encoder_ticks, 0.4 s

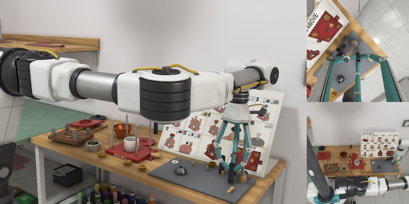R joints 97 96 -90 84 -91 93 -23, 384 -639 65, 0 0 -100, -98 -18 0, 12, tips 0 -11 199, 11 6 199, -12 7 199. Torso joints 315. Base. Camera -531 -906 471, 83 50 -22, 52 -85 2
3146,3144,1027,3002,1013,3106,1785,12,0,-11,199,11,6,199,-12,7,199,315,0,0,2048

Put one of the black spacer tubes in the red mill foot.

3160,3138,1090,3135,1027,3184,1925,0,0,-2,196,-2,0,194,0,-1,194,315,0,0,2048
